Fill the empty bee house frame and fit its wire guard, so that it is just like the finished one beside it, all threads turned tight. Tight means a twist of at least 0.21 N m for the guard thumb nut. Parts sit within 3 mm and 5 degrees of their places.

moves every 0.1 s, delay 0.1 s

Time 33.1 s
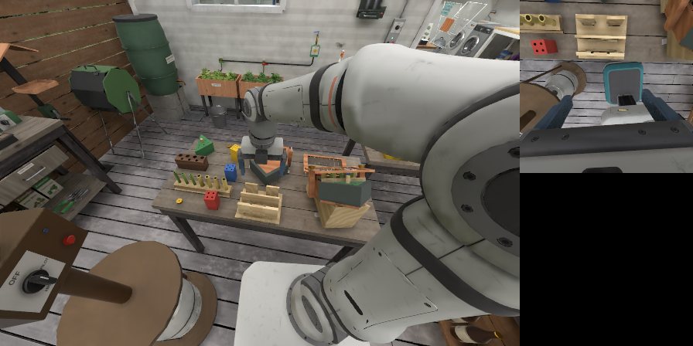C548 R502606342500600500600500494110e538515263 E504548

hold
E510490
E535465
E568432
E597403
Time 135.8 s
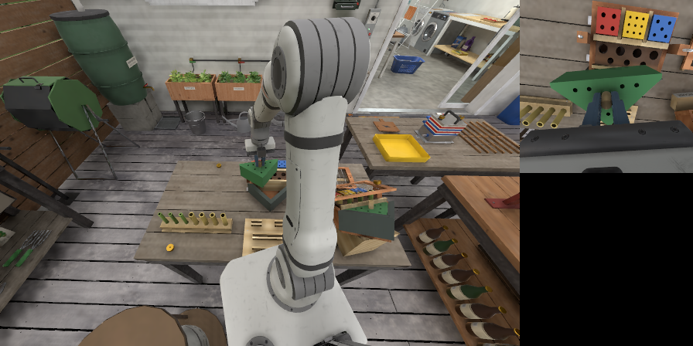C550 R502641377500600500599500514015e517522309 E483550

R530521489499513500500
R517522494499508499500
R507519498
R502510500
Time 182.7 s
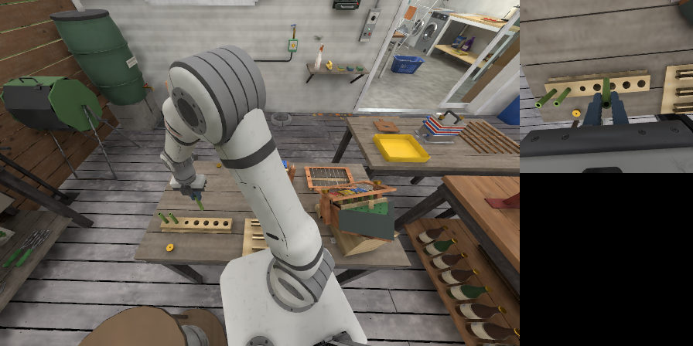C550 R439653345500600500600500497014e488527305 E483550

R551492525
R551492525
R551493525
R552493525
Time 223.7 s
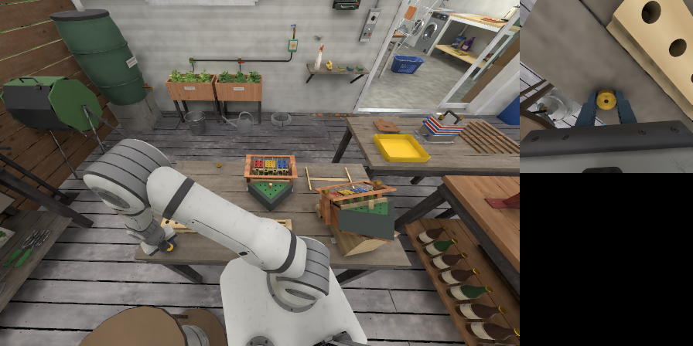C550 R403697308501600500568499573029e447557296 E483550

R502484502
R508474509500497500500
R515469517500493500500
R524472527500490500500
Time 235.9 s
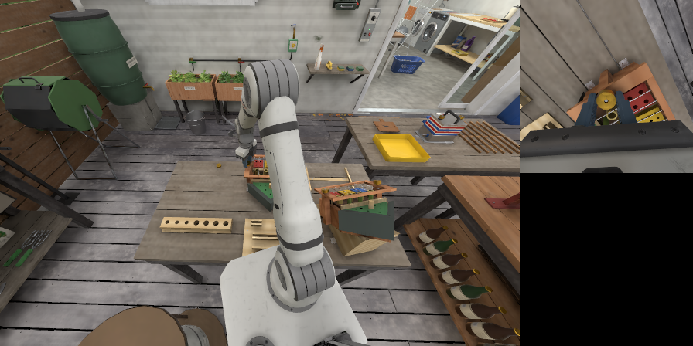C550 R484663401500600500559500581029e505540337 E483550

R500500500500558500500
R500500501500557500500
R500500501500557500500
R501500501500557500500
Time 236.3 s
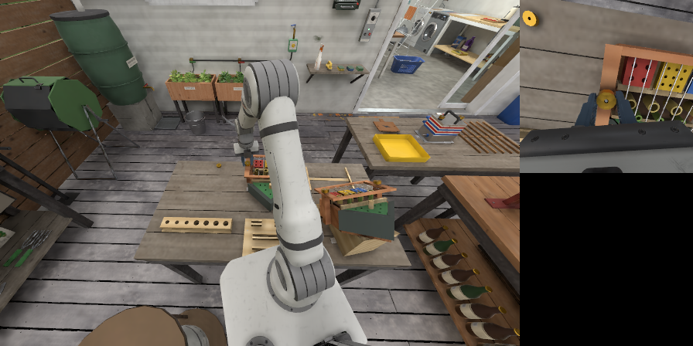C550 R484663401500600500599500510029e505540337 E483550

R501500501500557500500
R501500501501557500500
R501500501501557500500
R501500500500557500500
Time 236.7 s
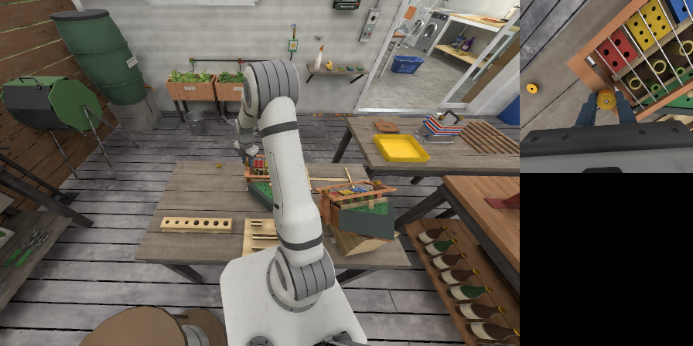C550 R484663401500600500574500433029e505540337 E483550

R501500500500557500500
R501500500500557500500
R500500500500557500500
R500500500500557500500
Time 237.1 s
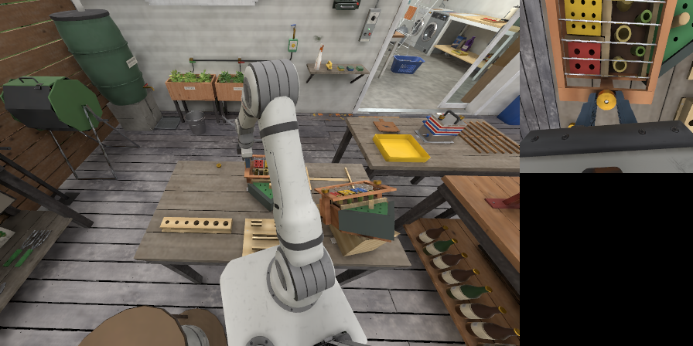C550 R484663401500600500501500400029e505540337 E483550

R500500500500557500500
R500500500500557500500
R500500501500554500500
R500500501500534500500
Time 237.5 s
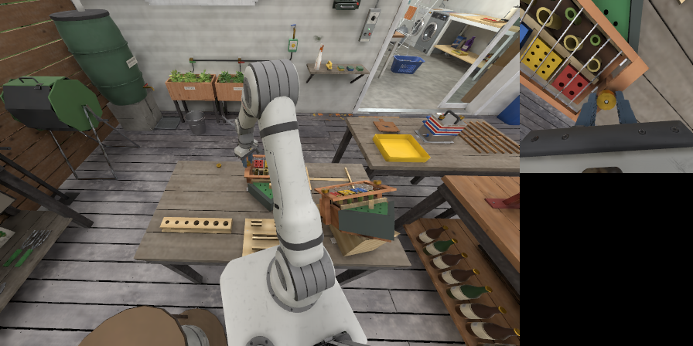C550 R484663401500600500421500439029e505540337 E483550

R500500501501513500500
hold
R501500500500500500500
hold
hold
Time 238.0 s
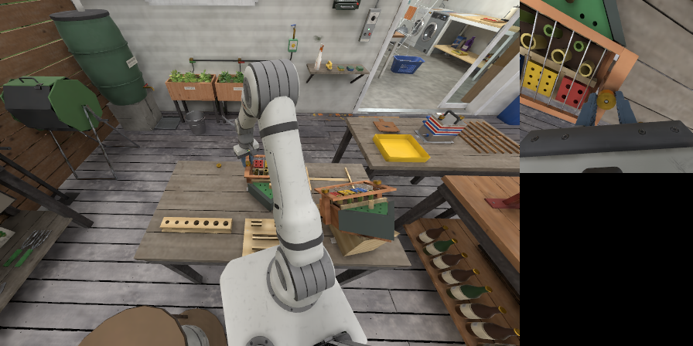C550 R484663401500600500414500449029e505540337 E483550

R501499500500477500510
R501499500500453500508
R500500500500443500500
R500500500500443500500
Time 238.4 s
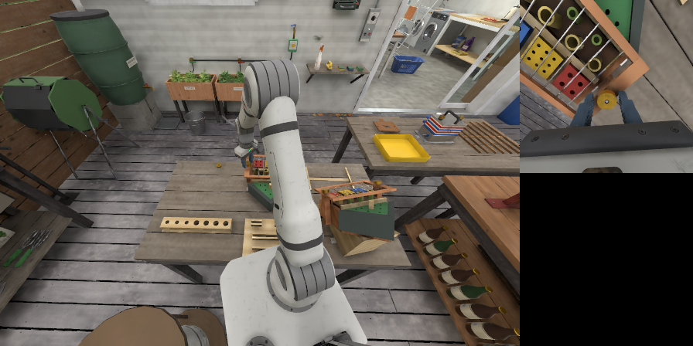C550 R484663401500600500443500418039e505540337 E483550

R500500500500443500500
R500500500500443500500
R500500500500443500500
R500500500500443500500
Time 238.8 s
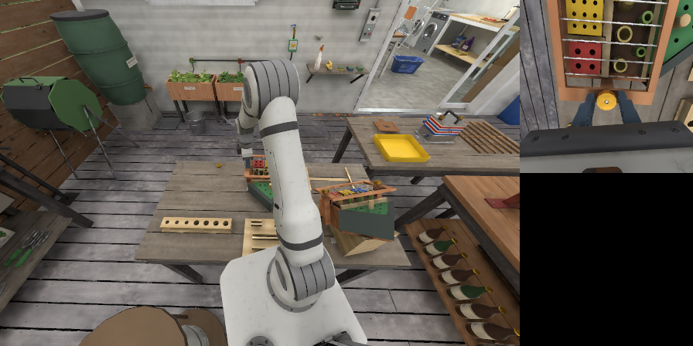C550 R484663401500600500523500403037e505540337 E483550

R500499500500443500500
R500499500500443500500
R500500500500443500500
R500500499500443500500
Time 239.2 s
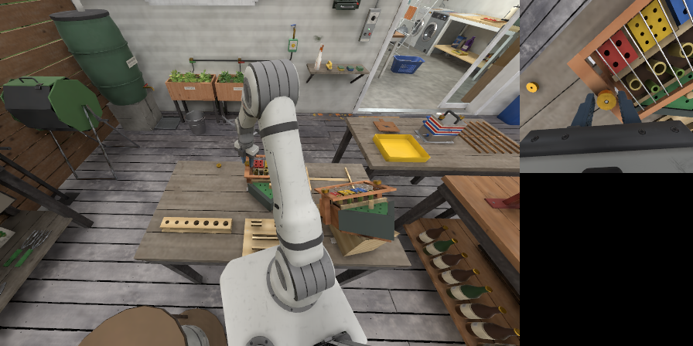C550 R484663401500600500588500452037e505540337 E483550

R500500499500443500500
R500500500501443500500
R500500500501443500500
R500499500500443500500
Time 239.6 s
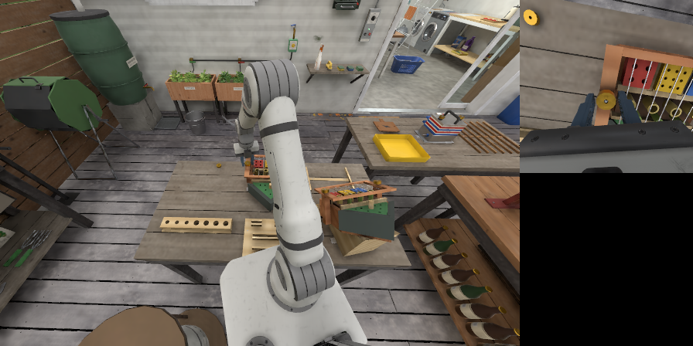C550 R484663401500600500595500532037e505540337 E483550

R500499500500443499500
R500500500500443499500
R500500500500443500500
R500500500500443500500
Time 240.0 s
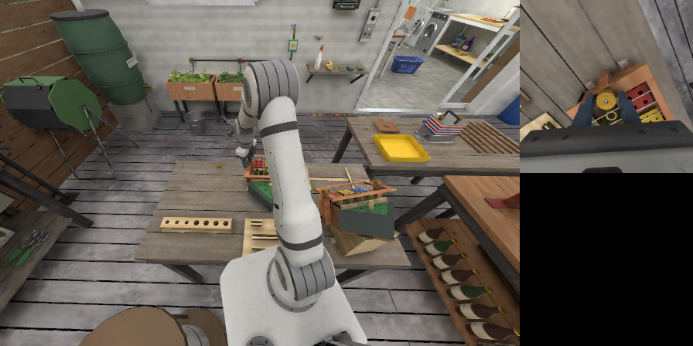C550 R484663401501600500540500592037e505540337 E483550

R501500500500443500500
R500500499500443500500
R500500500500443500500
R500499500500443500500
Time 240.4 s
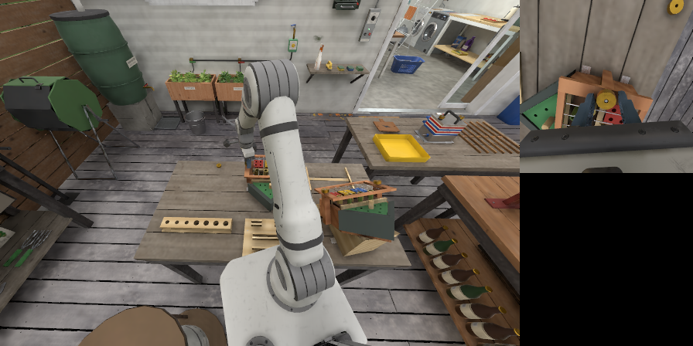C550 R484663401500600500459500591037e505540337 E483550

R500499500500443500500
R500500500501443500500
R500500500501443500500
R500500500500451500489
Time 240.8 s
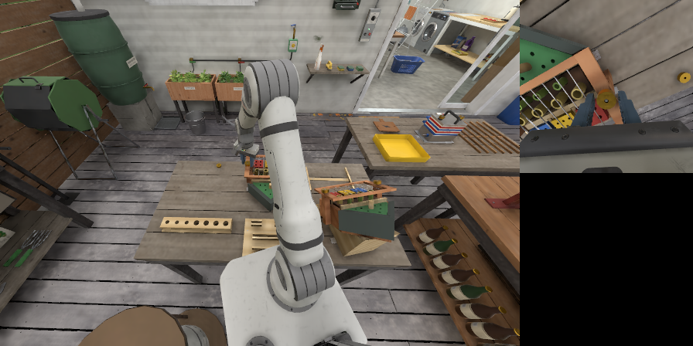C550 R484663401500600500405500530037e505540337 E483550

R500500500500489500500
R500500500500531500500
R500499499500553500500
R501499499500557500500
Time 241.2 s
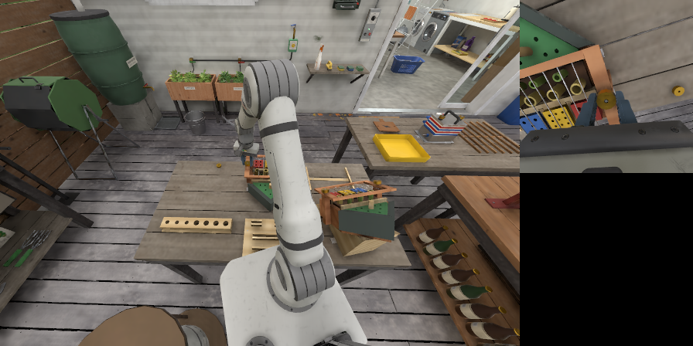C550 R484663401500600500405500532029e505540337 E483550

R500499500500557500500
R500499500500557500495
R500499500500558501500
R500499500500557501500
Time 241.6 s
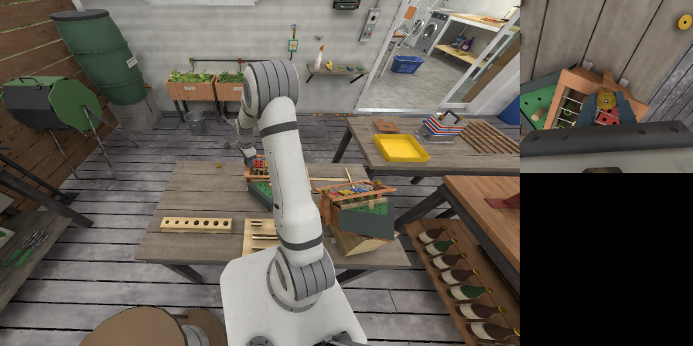C550 R484663401501600500460500592029e505540337 E483550

R500499500500557500500
R500499500500557500500
R500499500500557500500
R500499500500557500500
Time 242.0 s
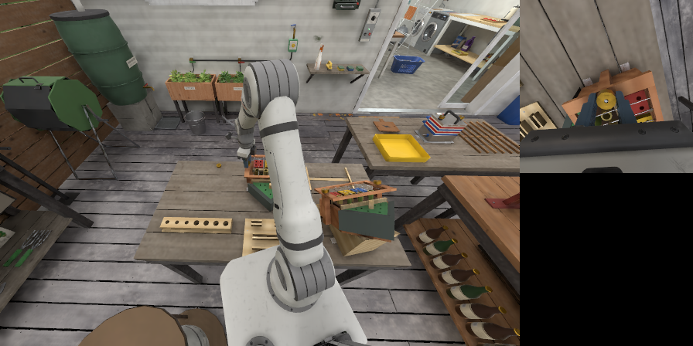C550 R484663401500600500541500591029e505540337 E483550

R500499501500557500500
R500499501500557501500
R500499501500558501500
R501499501500558500500
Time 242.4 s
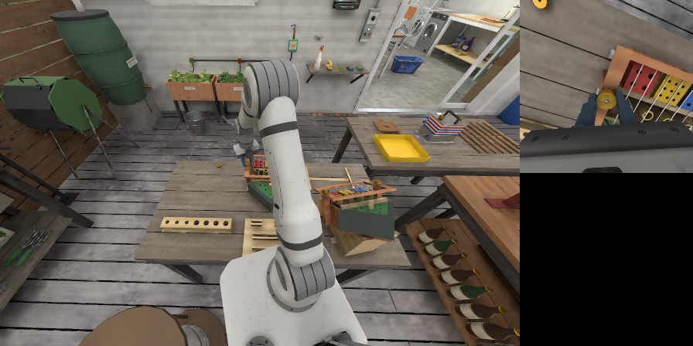C550 R484663401500600500595500531029e505540337 E483550

R501500500500557500500
R501500500500557500500
R500500499500557500500
R500500499500557500500
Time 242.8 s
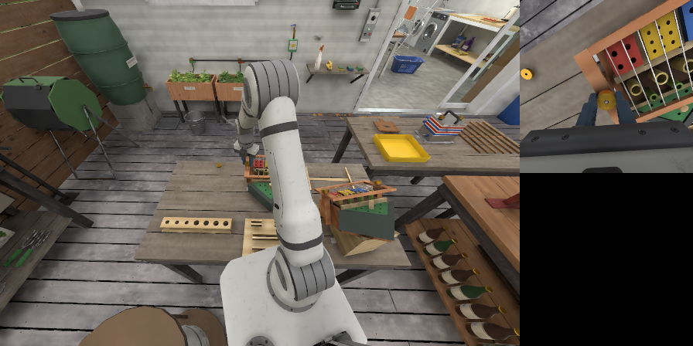C550 R484663401500600500581500441028e505540337 E483550

R500500499500557500500
R500500500500557500500
R500500500500557500500
R500500500500557501500
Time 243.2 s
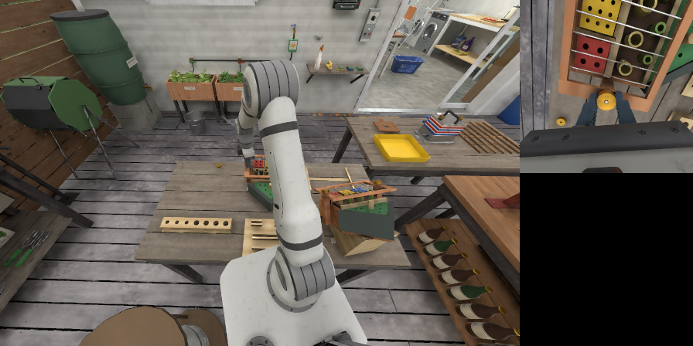C550 R484663401501600500521500402028e505540337 E483550

R500500500500557501500
R500500500500557500500
R500500501500557500500
R500500501500554500500
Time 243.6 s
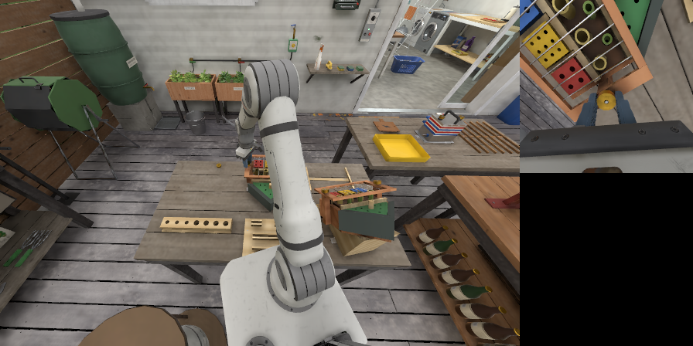C550 R484664401500600500442500419028e505540337 E483550

R500500501500534500500
R500500501500513500500
hold
hold
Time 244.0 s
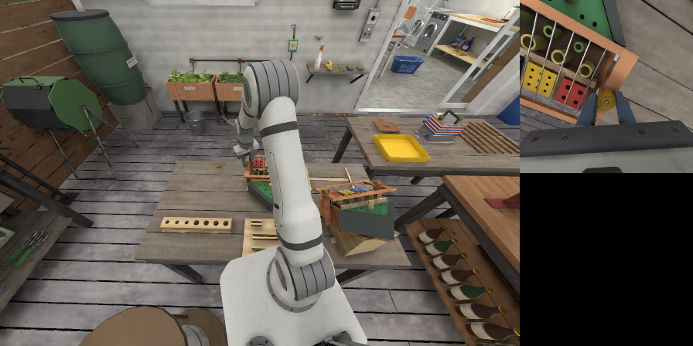C550 R484664401500600500414500449028e505540337 E483550

R500500501500476500510
R500500501501453500500
R500500501501443500500
R500500500500442500500
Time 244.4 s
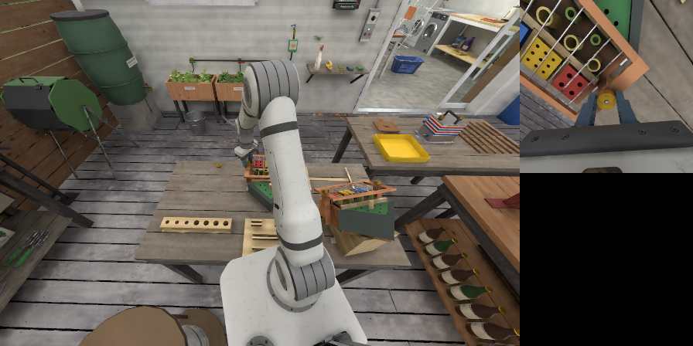C550 R484664401500600501452501413038e505540337 E483550

R500499500500442500500
R500499500500443500500
R500500500500443500500
R500500500500443500500
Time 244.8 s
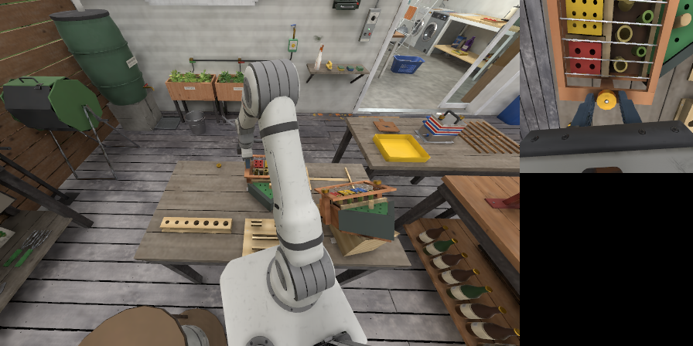C550 R484663401500600500523500403038e505540337 E483550

R500500500500443500500
R501500500500443499500
R500500500500443499500
R500500500500443500500
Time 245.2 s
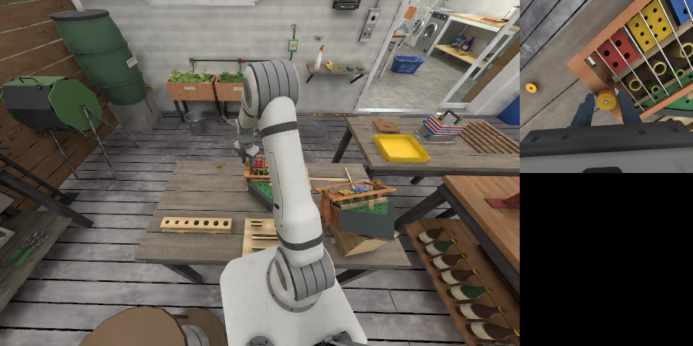C550 R484664401501600500587500452038e505540337 E483550

R500500499500443500500
R500500499500443500500
R500499500500443500500
R500499500500443500500
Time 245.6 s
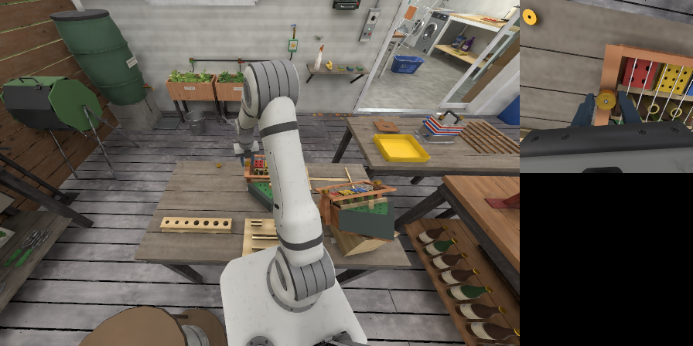C550 R484664401500600500595500532038e505540337 E483550

R500500500500443500500
R500500500500443500500
R500500500500443500500
R501500500500443500500
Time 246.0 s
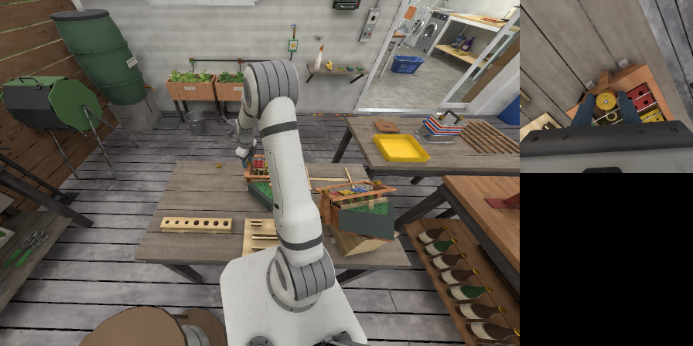C550 R484664401500600500540500592038e505540337 E483550

R500500500500443500500
R500499500501443500500
R500499499501443500500
R500500499500443500500
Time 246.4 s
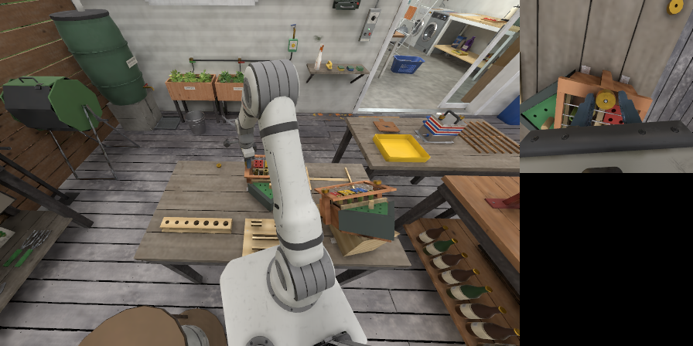C550 R484663401500600500459500591038e505540337 E483550

R500500500500443500500
R500500501500443500500
R500499500500443500500
R500500500501450500488
